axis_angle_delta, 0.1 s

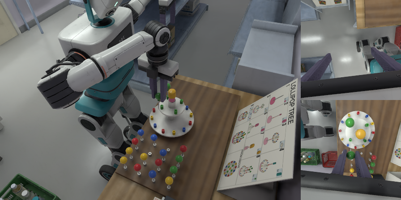R 388 -178 247, -1 0 -100, 99 -16 -1, 27. L 250 300 259, 0 0 -100, 0 -100 0, 128. Base. Camera 612 -690 823, -31 61 -73, 92 40 -6

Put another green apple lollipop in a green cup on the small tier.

right position: -0.1 2.6 0.1; rotation: 0.50 -0.16 -0.85 1.4; gripper: 2.1
left position: 0.0 0.0 0.0; rotation: -0.93 0.20 0.31 0.1
base: 0.0 0.0 0.0
